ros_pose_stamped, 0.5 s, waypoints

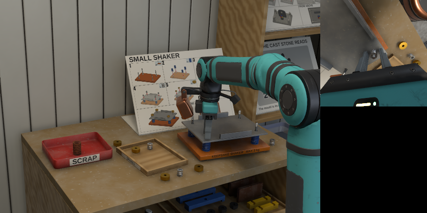R 625 -289 85, 0 0 -100, -68 73 0, 32. Camera -315 905 762, 65 -67 -36, -71 -71 3
pose: {position: {x: 0.6246, y: -0.2888, z: 0.0845}, orientation: {x: 0.368, y: -0.930, z: 0.001, w: 0.001}}
gripper: {position: 0.0315}

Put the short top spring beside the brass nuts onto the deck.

pose: {position: {x: 0.6241, y: -0.2879, z: 0.1214}, orientation: {x: 0.368, y: -0.930, z: 0.000, w: 0.001}}
